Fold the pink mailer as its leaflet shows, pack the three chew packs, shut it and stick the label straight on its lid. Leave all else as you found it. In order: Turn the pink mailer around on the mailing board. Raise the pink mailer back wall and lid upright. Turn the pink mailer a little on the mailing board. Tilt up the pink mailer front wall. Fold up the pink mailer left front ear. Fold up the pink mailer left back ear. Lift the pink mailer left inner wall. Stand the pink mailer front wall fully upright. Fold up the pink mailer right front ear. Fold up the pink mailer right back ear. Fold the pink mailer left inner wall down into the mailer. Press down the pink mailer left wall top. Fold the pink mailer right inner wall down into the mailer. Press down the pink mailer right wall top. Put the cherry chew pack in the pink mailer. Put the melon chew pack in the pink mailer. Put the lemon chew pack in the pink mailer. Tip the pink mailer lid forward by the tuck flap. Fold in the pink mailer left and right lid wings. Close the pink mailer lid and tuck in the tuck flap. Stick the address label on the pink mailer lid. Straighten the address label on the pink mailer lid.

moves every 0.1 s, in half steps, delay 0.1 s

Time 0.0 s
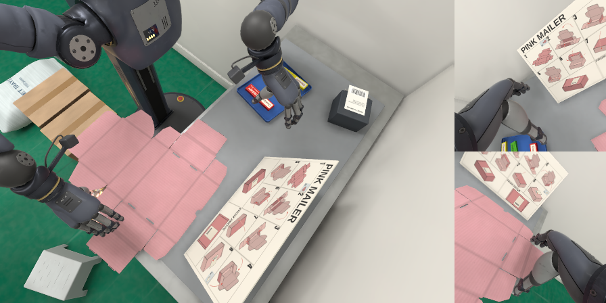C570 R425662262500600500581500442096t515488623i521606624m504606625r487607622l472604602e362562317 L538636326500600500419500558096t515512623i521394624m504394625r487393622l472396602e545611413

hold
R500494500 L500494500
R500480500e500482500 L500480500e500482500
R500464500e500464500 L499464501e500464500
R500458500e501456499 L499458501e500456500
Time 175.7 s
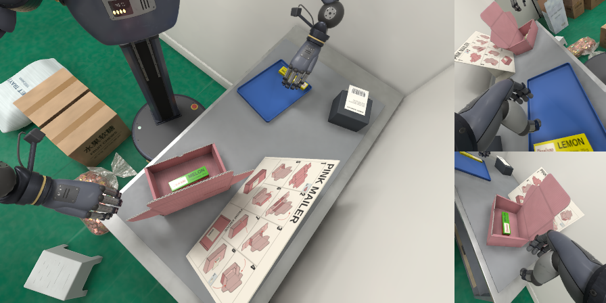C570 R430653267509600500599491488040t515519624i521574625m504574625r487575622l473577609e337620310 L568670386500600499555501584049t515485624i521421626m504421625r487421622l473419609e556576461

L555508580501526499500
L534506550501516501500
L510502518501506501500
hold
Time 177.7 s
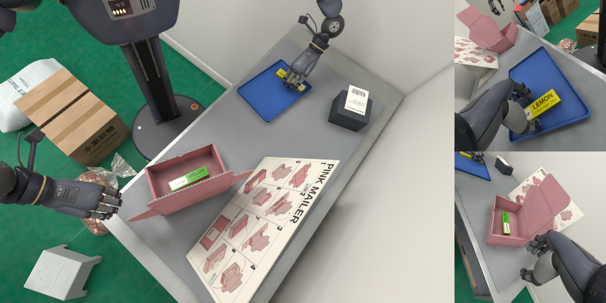C570 R430653267509600500599491488040t515519624i521574625m504574625r487575622l473577609e337620310 L575687396500600500567500574049t515485624i521421626m504421625r487421622l473419609e559586458

L501514501t500494500m500505500r500505500l500505500
Li500505500m500505500r500505500
L504504504t500496500m500501500l500503500
L505504506t501491499i500506499m500501500
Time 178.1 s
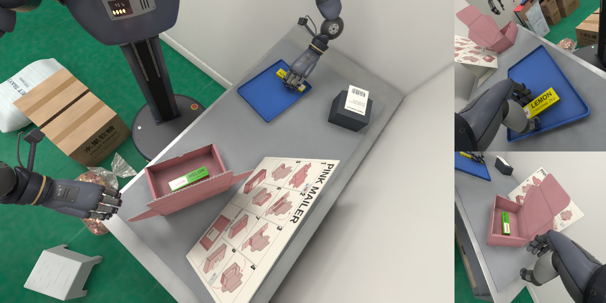C570 R430653267509600500599491488040t515519624i521574625m504574625r487575622l473577609e337620310 L575688396499600500567501574039t515480624i521425626m504426625r487426622l473424609e560587458

L505504506t501487497i500508498m500502499
L505504506t501488498i500508499m500503500
Lt500494499i500505500m500503500r500507500l500506500
Lt500501501i500502500m500501500
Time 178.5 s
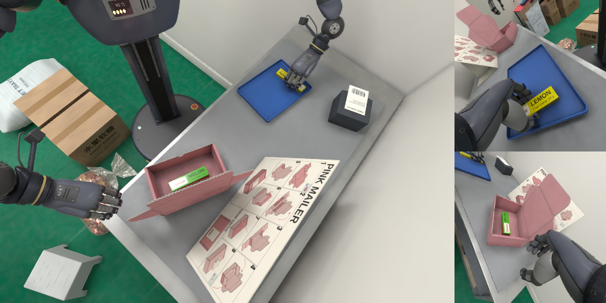C570 R430653267509600500599491488040t515519624i521574625m504574625r487575622l473577609e337620310 L575688397499600500567501574030t515473623i521428625m504428625r487427622l473426609e560587458

L500504503t500506501i499500500m500499500
Lt500501500i500503499m499500500r500501500
Lt500494499i500504499m500501500r500501500
Lt501490498i500506499m500503499r500503499
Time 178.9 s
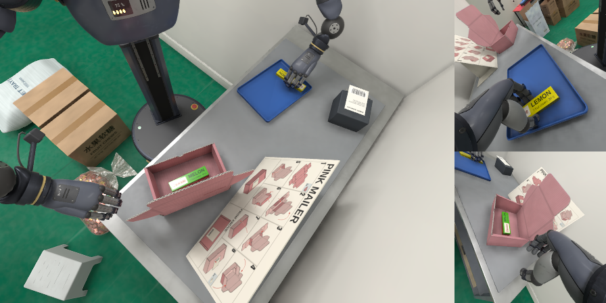C570 R430653267509600500599491488040t515519624i521574625m504574625r487575622l473577609e337620310 L575688397499600500567500574032t515475624i521429625m504428625r487431622l473430609e559587458

hold
Lt501490498i500506499m500503499l500502500
Lt500490498i500507499
Lm500502500
hold
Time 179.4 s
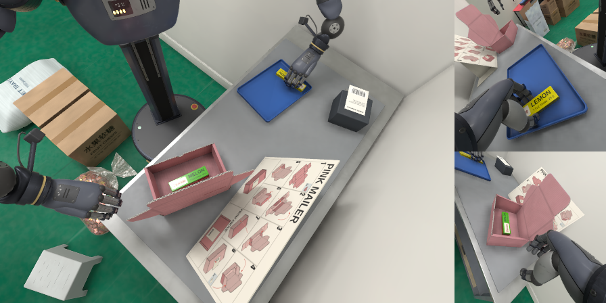C570 R430653267509600500599491488040t515519624i521574625m504574625r487575622l473577609e337620310 L575688397500600500567500574029t516474624i521430625m504430625r487432622l473432609e559587458

Lt500489498m500502500
L495482494
L484446482500498500500
L467430463499490499500
L446448441500478500500
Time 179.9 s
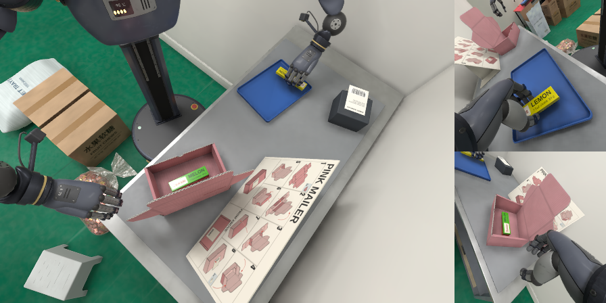C570 R431653267509600500599491488040t515519624i521574625m504574625r487575622l473577609e337620310 L572679393500600500565500576029t516474624i521430625m504430625r487432622l473432609e558581460

L434470428500468500500
L431482425500464500500
L436484428500464500500
L444486437500466500500
